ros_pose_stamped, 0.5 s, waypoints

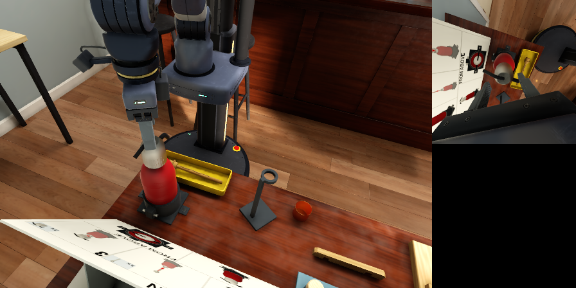R 599 158 256, 1 0 -100, -84 -55 -1, 61. Camera 893 398 590, -67 -23 -71, -36 93 4
pose: {position: {x: 0.5991, y: 0.1583, z: 0.2562}, orientation: {x: -0.879, y: 0.476, z: -0.004, w: 0.002}}
gripper: {position: 0.0611}

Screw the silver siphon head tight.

pose: {position: {x: 0.5995, y: 0.1588, z: 0.2264}, orientation: {x: -0.999, y: 0.051, z: -0.004, w: 0.001}}
